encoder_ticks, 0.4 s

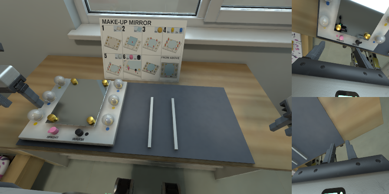R joints 96 94 -103 126 86 -85 50, 301 -384 156, 0 0 -100, -30 -95 0, 30. L joints 74 95 -71 127 -87 92 -145, 300 385 206, 0 0 -100, 6 -100 0, 88. Torso joints 402. Base. Head 5 52. Camera 115 6 508, 61 5 -79, 8 -100 0
3144,3120,877,3485,3023,1081,2612,30,2894,3129,1239,3489,1058,3093,403,88,402,0,0,2048,2099,2639

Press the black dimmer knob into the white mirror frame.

done
